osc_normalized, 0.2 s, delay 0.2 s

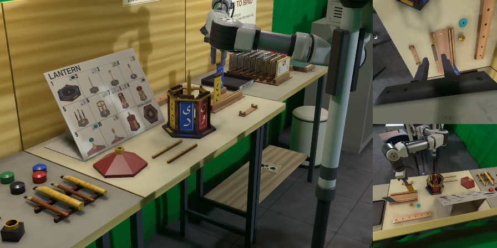R 767 79 201, 3 2 -100, 92 39 4, 32. Base. Camera -686 1158 677, 78 -50 -38, -54 -84 0

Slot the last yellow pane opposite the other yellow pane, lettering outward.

[-0.001, -0.001, -0.039, 0.000, 0.000, 0.000, 0.42, 0.000, 0.000, 0.000]
